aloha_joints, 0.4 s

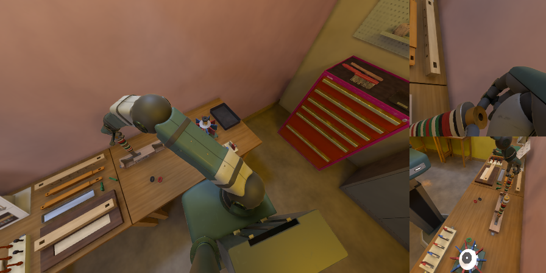R joints -42 52 79 10 -18, 580 470 293, 17 -10 -98, 56 83 1, 12, tips 18 27 106, 18 65 108, 7 43 68. Torso joints 780. Base. Camera 6 150 978, 50 -18 -84, -33 -94 0
[-0.729, 0.905, 1.379, 0.177, -0.312, 0.12, 0.018, 0.027, 0.106, 0.018, 0.065, 0.108, 0.007, 0.043, 0.068, 0.780, 0.000, 0.000, 0.000]

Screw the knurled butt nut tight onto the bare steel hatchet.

[-0.702, 0.888, 1.463, 0.079, 0.468, 0.00, 0.018, 0.031, 0.104, 0.019, 0.058, 0.105, 0.007, 0.043, 0.064, 0.780, 0.000, 0.000, 0.000]
